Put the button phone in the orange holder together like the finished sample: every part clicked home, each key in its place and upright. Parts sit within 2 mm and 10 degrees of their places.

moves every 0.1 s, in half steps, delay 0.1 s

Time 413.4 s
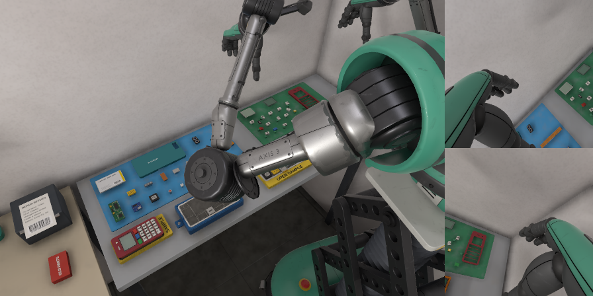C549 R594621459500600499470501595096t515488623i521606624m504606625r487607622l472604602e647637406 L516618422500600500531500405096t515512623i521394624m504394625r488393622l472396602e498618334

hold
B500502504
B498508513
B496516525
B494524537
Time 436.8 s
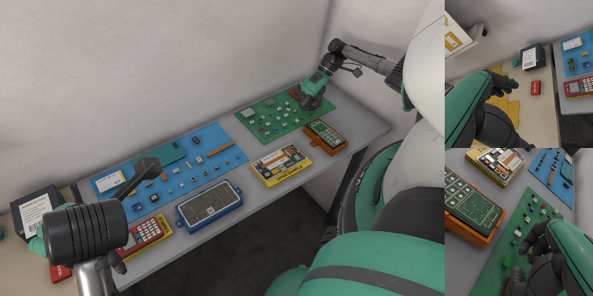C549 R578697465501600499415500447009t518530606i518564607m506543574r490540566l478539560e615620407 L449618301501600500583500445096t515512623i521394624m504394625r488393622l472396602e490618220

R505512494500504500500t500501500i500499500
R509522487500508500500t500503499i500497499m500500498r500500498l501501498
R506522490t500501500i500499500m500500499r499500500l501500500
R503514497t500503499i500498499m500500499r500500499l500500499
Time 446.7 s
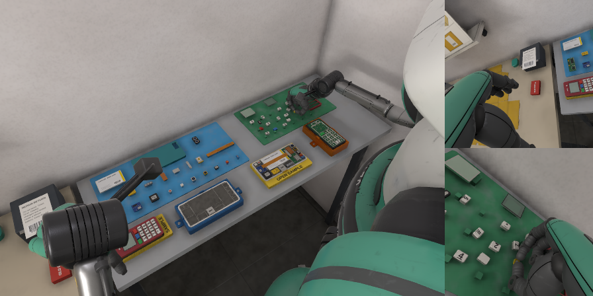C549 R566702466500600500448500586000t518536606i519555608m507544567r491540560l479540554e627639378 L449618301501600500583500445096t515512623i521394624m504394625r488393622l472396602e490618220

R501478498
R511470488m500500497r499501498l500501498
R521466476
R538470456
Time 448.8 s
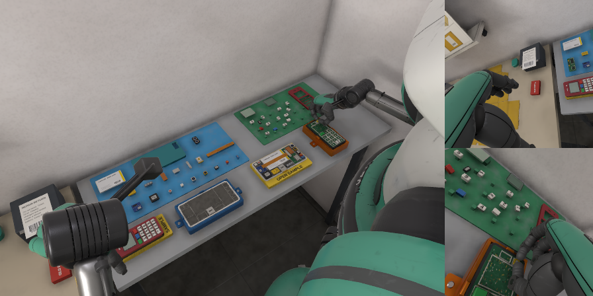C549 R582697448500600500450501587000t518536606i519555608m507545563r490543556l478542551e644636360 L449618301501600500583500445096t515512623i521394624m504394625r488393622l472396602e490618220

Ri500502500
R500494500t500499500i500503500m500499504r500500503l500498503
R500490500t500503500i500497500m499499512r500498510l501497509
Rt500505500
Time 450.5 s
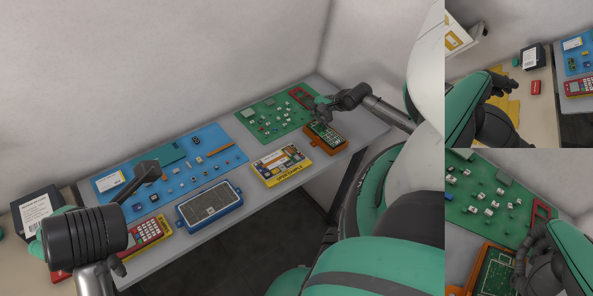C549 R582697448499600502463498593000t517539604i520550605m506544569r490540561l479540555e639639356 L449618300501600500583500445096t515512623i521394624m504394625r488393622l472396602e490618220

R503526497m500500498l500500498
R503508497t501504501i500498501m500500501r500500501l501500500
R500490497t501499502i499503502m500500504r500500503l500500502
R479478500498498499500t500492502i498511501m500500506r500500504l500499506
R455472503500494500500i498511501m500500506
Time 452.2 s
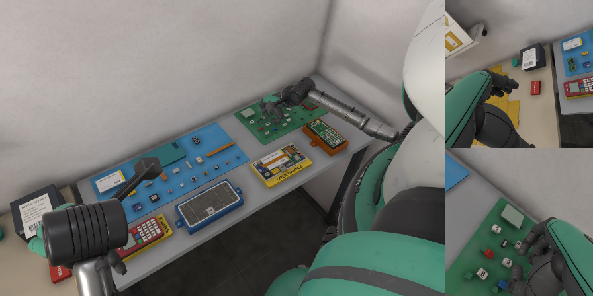C549 R541697451500600500448500585006t518532606i518562608m506544574r490540566l479539559e615645373 L449618301501600500583500445096t515512623i521394624m504394625r488393622l472396602e490618220

hold
R494510495500498500500
R488520492
R491520495
R497514497
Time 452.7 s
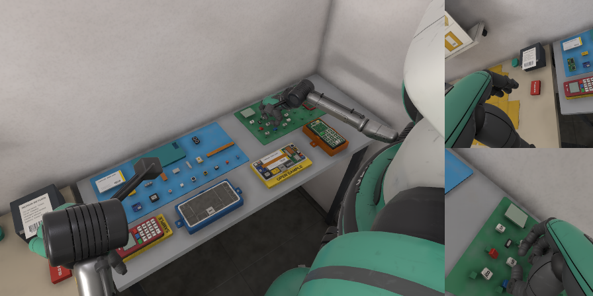C549 R540700450500600500447500585006t518532606i518562608m506544574r490540566l479539559e615645372 L449618301501600500583500445096t515512623i521394624m504394625r488393622l472396602e490618220

R500508500
hold
R500500500
Rt500502500i500497499
Rt500505500i500494499
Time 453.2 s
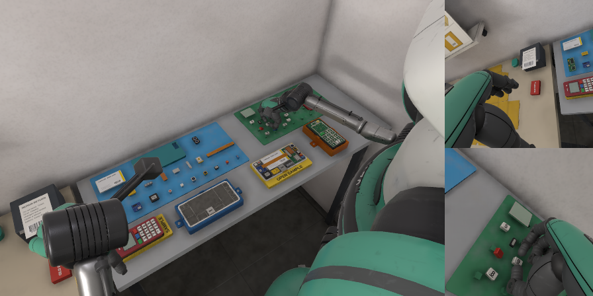C549 R540702450500600500447500585006t518532606i518562608m506544574r490540566l479539559e614646372 L449618301501600500583500445096t515512623i521394624m504394625r488393622l472396602e490618220

hold
Ri501495500
Ri501495500
Rt500498499i500498499m500500499
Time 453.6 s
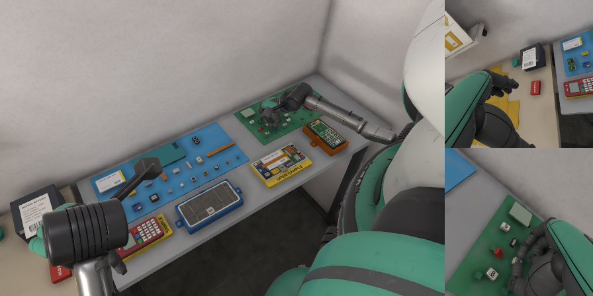C549 R540702450500600500447500585000t517536607i519557608m506544574r490540566l479539559e614646372 L449618301501600500583500445096t515512623i521394624m504394625r488393622l472396602e490618220

Rt500501498i500497498m500500497r500500498l500501498
Rt501503497i501497497r500500497l501500497
Rt501506498i501496498m500500497l501501497
Rm500500497r500500497l501501497
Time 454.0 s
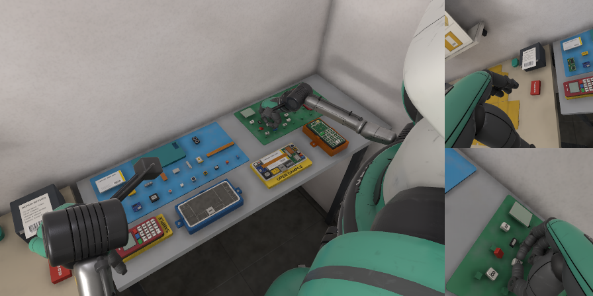C549 R540702450500600500447500585000t518535606i519556607m507544572r491540563l479539557e614646372 L449618301501600500583500445096t515512623i521394624m504394625r488393622l472396602e490618220

Rm500500497r500500497
Rm500500497l500500498
Rm500500497r499500497l500500498
R500498500
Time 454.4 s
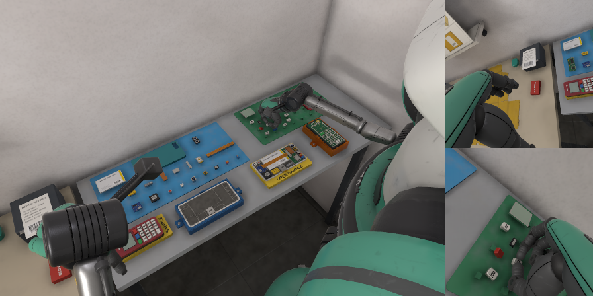C549 R540702450500600500447500585000t518535606i519556608m507544568r491540560l479540554e614646372 L449618301501600500583500445096t515512623i521394624m504394625r488393622l472396602e490618220

R500488500m500500497r500501497l500501498
R504478498
R521470492m500500497r500501498l500501498
R544466483
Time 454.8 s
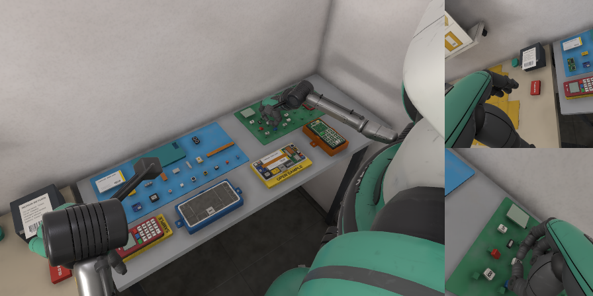C549 R541698449500600500447500585000t518535606i519556608m507544564r490541557l479541552e616645371 L449618301501600500583500445096t515512623i521394624m504394625r488393622l472396602e490618220

R573470471
R595478461497502500500m500501499r500502499
R611484456
R615490454500502500500
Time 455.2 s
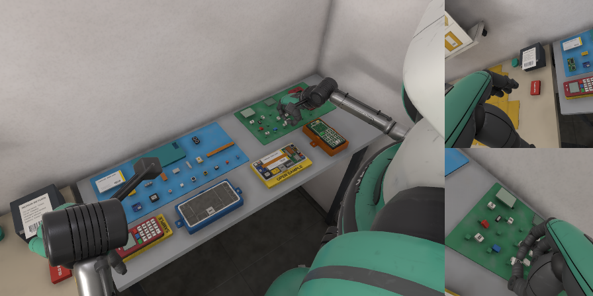C549 R557693443500600499448501585000t518535606i519556608m507544563r490542556l478541551e628643365 L449618301501600500583500445096t515512623i521394624m504394625r488393622l472396602e490618220

R618496454500502500500
R618500454
R604504458498502499500
R587508465
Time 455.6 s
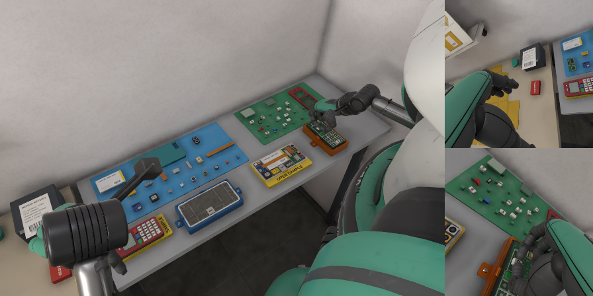C549 R582692433500600500449500586000t518535606i519556608m507545563r490543556l478541551e647634350 L449618301501600500583500445096t515512623i521394624m504394625r488393622l472396602e490618220

R565512475
R544512483
R524508491
R507504498500502500500
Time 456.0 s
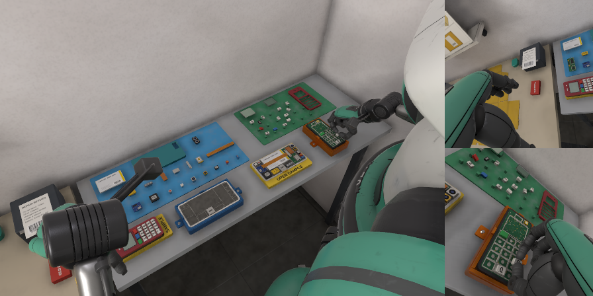C549 R595694428500600499449501586000t518535606i519556608m507545563r490543556l478541551e655626341 L449618301501600500583500445096t515512623i521394624m504394625r488393622l472396602e490618220

hold
hold
R498504499
R498510499498498499500
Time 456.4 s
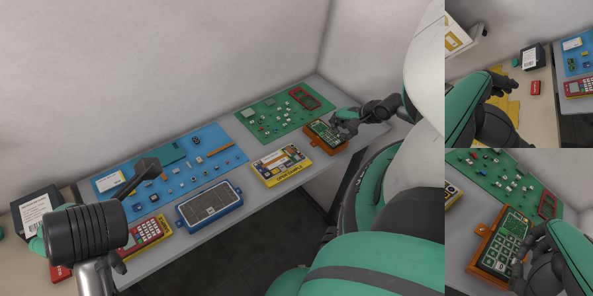C549 R595694428500600500450500587000t518535606i519556608m507545563r490543556l478541551e655626340 L449618301501600500583500445096t515512623i521394624m504394625r488393622l472396602e490618220

R498510499
R500506500t500504498i500496498
R500502500t500501499i500499499
Rt500499500i500501500
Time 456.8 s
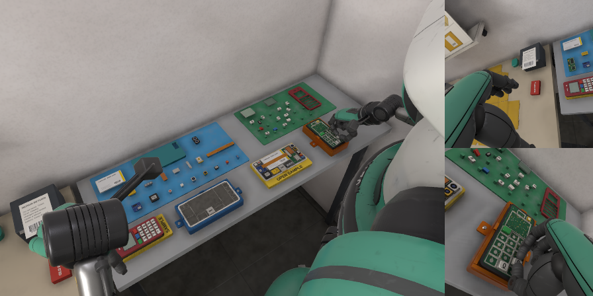C549 R595696428501600499449501586000t518535606i519556608m507545563r490543556l478541551e654626341 L449618301501600500583500445096t515512623i521394624m504394625r488393622l472396602e490618220

Rt500498500i500502500
hold
R500496500t500499500i500503500m500499504r500499504l500500502
R500492500t500503500i500497500m500499512r500497510l501498509
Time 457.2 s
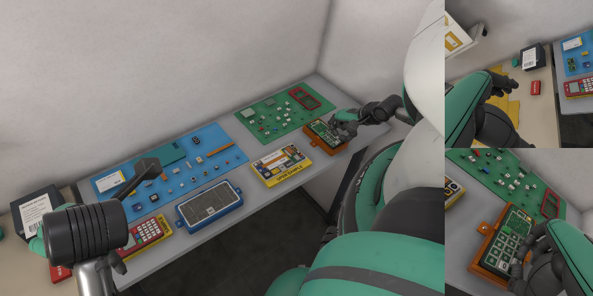C549 R595696428501600499449501586003t518534606i519558608m507545563r490543556l478541551e654626341 L449618301501600500583500445096t515512623i521394624m504394625r488393622l472396602e490618220

R502492501t500505500i500495500
R503498503
R503506503t500503500i501495500
R502512501502502501500t500502500
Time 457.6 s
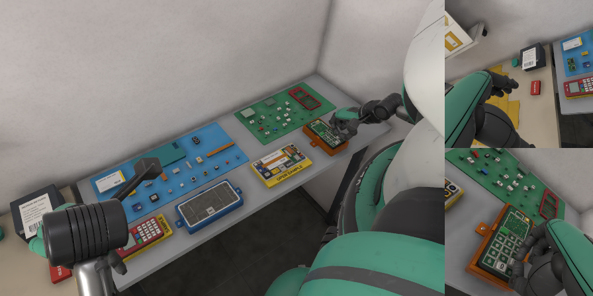C549 R595695428501600499449501586000t518538606i519553608m507544574r490540566l479539560e655626341 L449618301501600500583500445096t515512623i521394624m504394625r488393622l472396602e490618220

R501516498502508501500
R501522496500514500500t500503500
R503526497498512499500
R503530497
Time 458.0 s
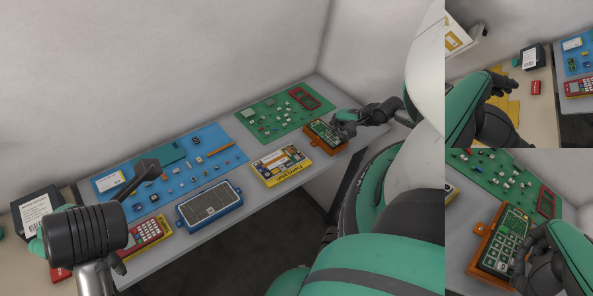C549 R595696428500600500455499590000t517540605i520551606m507544574r490540566l479539560e652629338 L449618300501600500583500445096t515512623i521394624m504394625r488393622l472396602e490618220

R503532497
hold
hold
R503508497t500496503i498508503
R498488499t501494503i498510503
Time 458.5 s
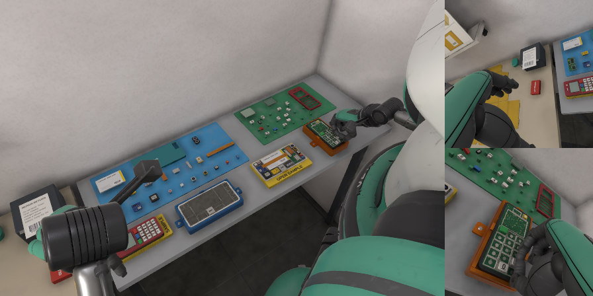C549 R595696428500600500456499590000t517540604i520551606m507544575r490540566l479539560e652629338 L449618300501600500583500445096t515512623i521394624m504394625r488393622l472396602e490618220

R476478509t501489503i497514502
R452474519501498498500t500493501i498509501
R422478528501496498500t500497500i500502500
R403486537500496500500
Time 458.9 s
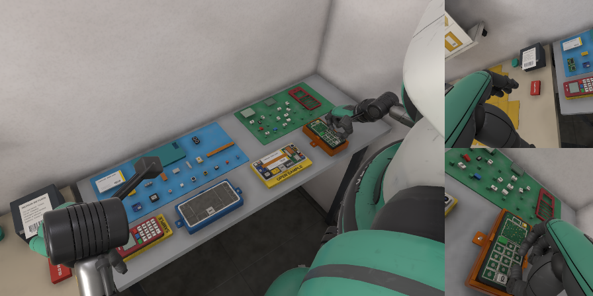C549 R590693430500600499455501590008t518531607i517564608m507544575r490540566l479539560e650631341 L449618301500600500583500445096t515512623i521394624m504394625r488393622l472396602e490618220

R389492544500496500500t500501499
R385496546500496500500
R384498544500496500500
R382502543500494500500i500499500
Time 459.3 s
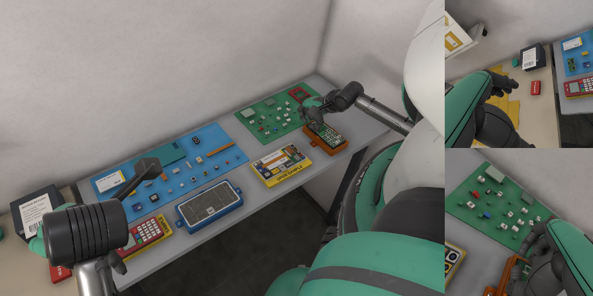C549 R567691439501600499453501588007t518532607i518563608m507544575r490540566l479539560e636641356 L449618301500600500583500445096t515512623i521394624m504394625r488393622l472396602e490618220

R381504544502494501500
R385508543502496501500
R399512539502496501500
R413518532
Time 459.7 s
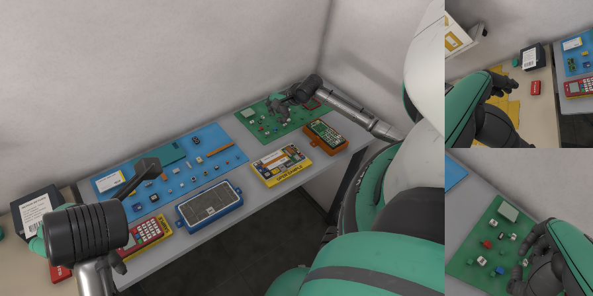C549 R539693450501600499449502586006t518532606i518562608m507544575r490540566l479539560e612646373 L449618301500600500583500445096t515512623i521394624m504394625r488393622l472396602e490618220

R438522522502498501500
R461524514
R482516505
hold
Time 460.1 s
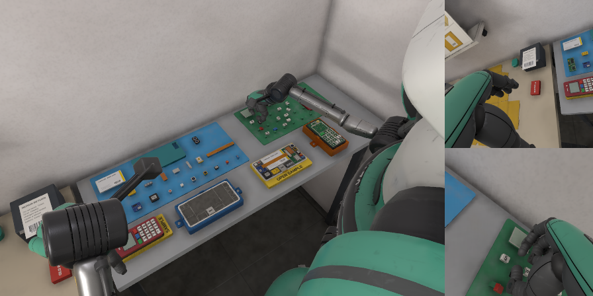C549 R528697454501600499448501585006t518532606i518562608m507544575r490540566l479539560e603645377 L449618301501600500583500445096t515512623i521394624m504394625r488393622l472396602e490618220

hold
hold
R494510495499498502500t500501500i500498500
R488520492499496502500t500502499i500497499m500500499l500500499
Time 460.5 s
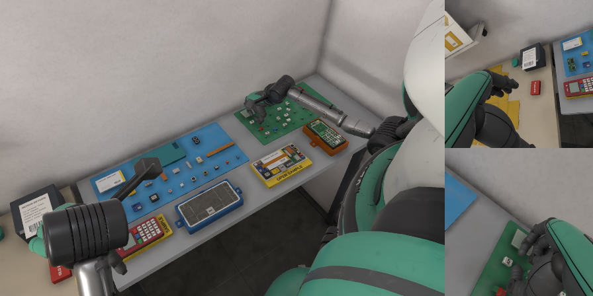C549 R527698454501600500448501585006t518532606i518562608m507544575r490540566l479539560e603645377 L449618301501600500583500445096t515512623i521394624m504394625r488393622l472396602e490618220

R491520495t500501500i500499500m499500500l500499500
R497516497
hold
hold
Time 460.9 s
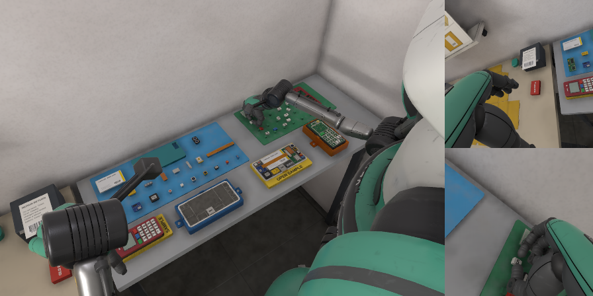C549 R526702453500600499447501585004t518533606i518561608m506544574r490540566l479539560e601645377 L449618301501600500583500445096t515512623i521394624m504394625r488393622l472396602e490618220

Rl500501500
Rt500504500i501495500
hold
Rt500504500i501494500
Ri500494499
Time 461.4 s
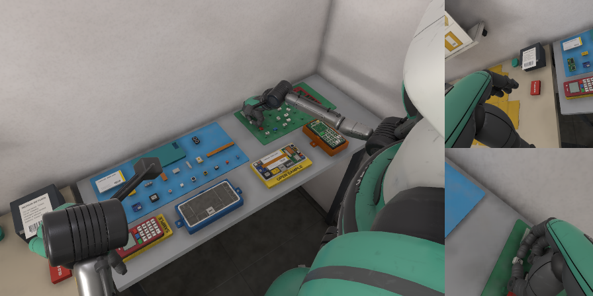C549 R526702453500600499447501585000t518536606i519558608m506544574r490540566l479539560e601645377 L449618301501600500583500445096t515512623i521394624m504394625r488393622l472396602e490618220

Rt500499499i500498498
Rt500502498i500496497m501500498r500501498l500500498
Rt501504496i501496496m501500497r500500497
Ri501496498m500500497l501500497
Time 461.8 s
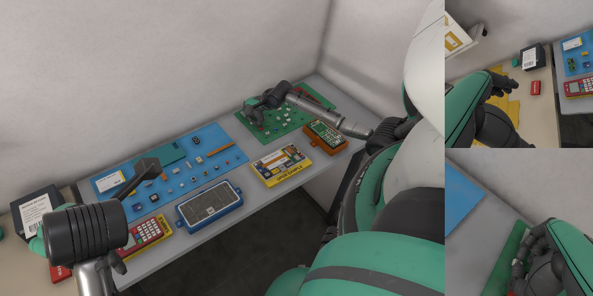C549 R526702453500600499447501585000t517535607i519556608m506544573r490540565l479539559e601645377 L449618301501600500583500445096t515512623i521394624m504394625r488393622l472396602e490618220

Rt501506497i501495498m500500497r500500497
Rm500500497r500500497l501501497
Rm500500497
Rt500505498m500500497r500500497l500500498
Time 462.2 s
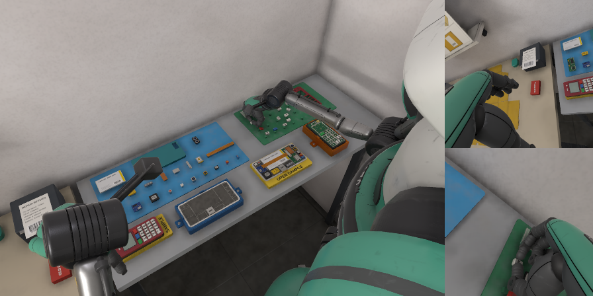C549 R526702453500600499447501585000t518535606i519556608m506544570r490540562l479540556e601645377 L449618301501600500583500445096t515512623i521394624m504394625r488393622l472396602e490618220

Rm500500497l500500498
R500494500m500500497r500501497l500500498
R500484500
R511474496m500500497l500501498
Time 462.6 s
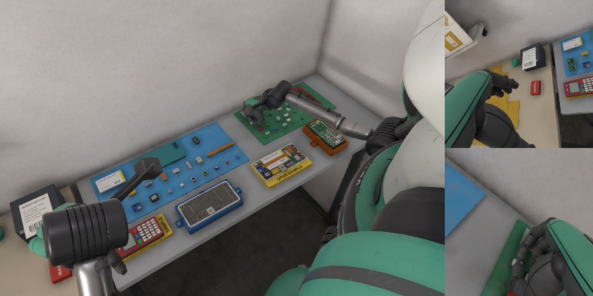C549 R526701453500600499447501585000t518535606i519556608m506544566r491541558l479540553e602645377 L449618301501600500583500445096t515512623i521394624m504394625r488393622l472396602e490618220

R531468490m500501498r499501499
R557470478500502500500
R580474469
R597482463500504500500m500501499r500501499l500501499
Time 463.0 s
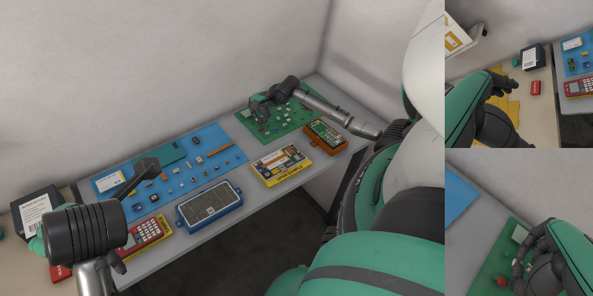C549 R534695450500600499447500585000t518535606i519556608m506545563r490542557l479541552e613646372 L449618301501600500583500445096t515512623i521394624m504394625r488393622l472396602e490618220

R605488459500504500500
R609492458500504500500
R609496458500504500500
R609500458498504499500
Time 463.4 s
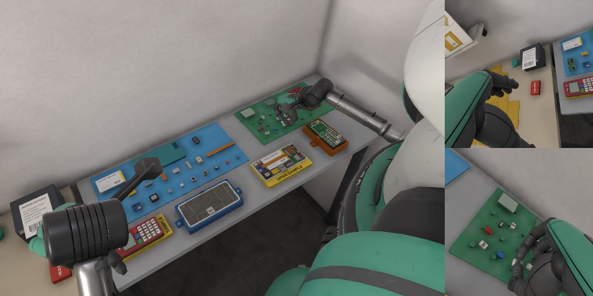C549 R554692442500600500449500586001t518535606i519556608m506545563r490542556l478542551e628644363 L449618301501600500583500445096t515512623i521394624m504394625r488393622l472396602e490618220

R611502456498504499500
R604502461500504500500
R591506466500504500500
R571510474
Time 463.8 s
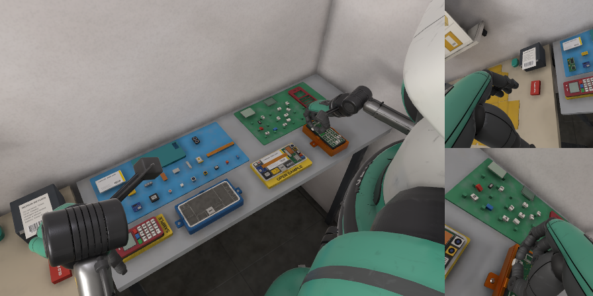C549 R577692433499600500452500588001t518535606i519556608m506545563r490542556l478542551e644636348 L449618301501600500583500445096t515512623i521394624m504394625r488393622l472396602e490618220

R551512481500502497500
R531510490
R512506495
hold
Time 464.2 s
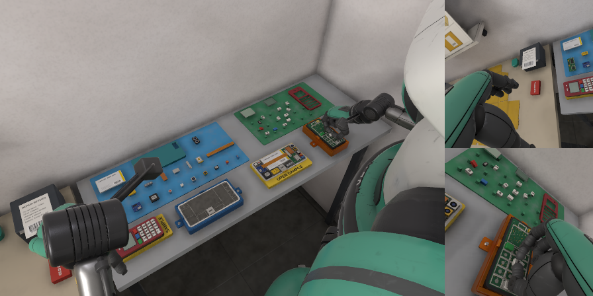C549 R589694429500600500454500589001t518535606i519556608m506545563r490542556l478542551e650630340 L449618301501600500583500445096t515512623i521394624m504394625r488393622l472396602e490618220

hold
hold
R499504502
R499508502
R497508500499498502500
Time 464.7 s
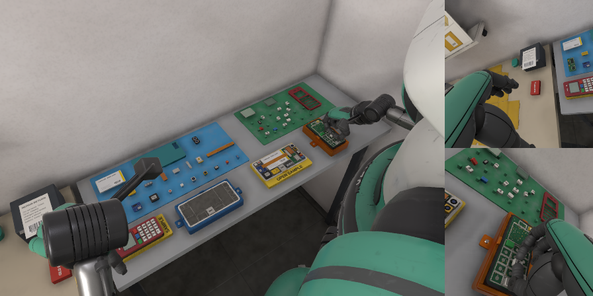C549 R589695429501600500454500589001t518535606i519556608m506545563r490542556l478542551e650631341 L449618301501600500583500445096t515512623i521394624m504394625r488393622l472396602e490618220

R500506500t500504498i500496498r500501500
Rt500501499i500499499r500501500
Rt500499500i500501500r500499500
R500500500i500502500r500499500
